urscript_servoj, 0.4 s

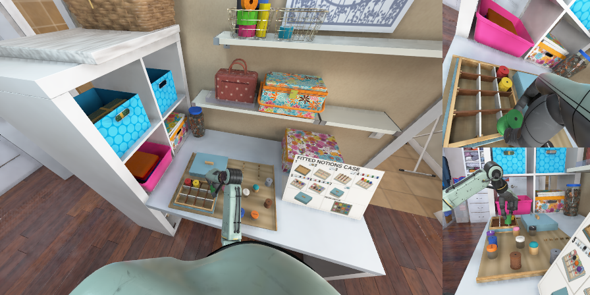R joints -29 5 114 24 -91 -37, 434 311 109, 0 -1 -100, 29 96 -1, 19, tips 20 29 148, 20 82 150, 8 52 78, -13 50 71. Torso joints 656. Base. Head 33 46. Camera 98 44 877, 59 37 -72, 54 -84 0
servoj([-0.5109, 0.0803, 1.9948, 0.4265, -1.5836, -0.6535])
rq_move(212)
set_thumb([0.020, 0.029, 0.148])
set_index([0.020, 0.082, 0.150])
set_middle([0.008, 0.052, 0.078])
set_ring([-0.013, 0.050, 0.071])
set_torso([0.656])
set_base([0.000, 0.000, 0.0000])
set_head([0.5682, 0.8009])

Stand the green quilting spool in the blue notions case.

servoj([-0.6455, 0.1695, 1.8707, 0.3659, -1.5030, -0.5628])
rq_move(246)
set_thumb([0.021, 0.039, 0.146])
set_index([0.021, 0.072, 0.148])
set_middle([0.008, 0.054, 0.076])
set_ring([-0.013, 0.051, 0.068])
set_base([0.000, 0.000, 0.0002])
